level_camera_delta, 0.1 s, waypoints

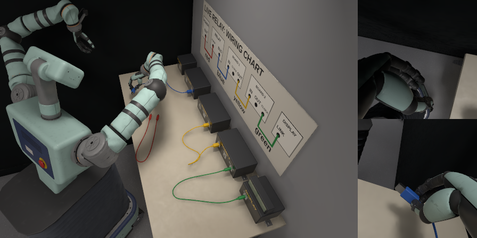R -235 839 925, -6 99 -13, -99 -4 16, 5, tips 15 48 97, 18 68 106, 3 63 106. L -461 655 1037, 63 76 -14, 73 -65 -20, 24, tips 13 -21 105, 18 -58 105, 3 -58 106. Base. Camera 926, -1 76 65, 100 1 0

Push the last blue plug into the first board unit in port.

R503481498500500501495t501512491i500489499m500494499 L501500500501501500500t500501500m500500500 B500500500
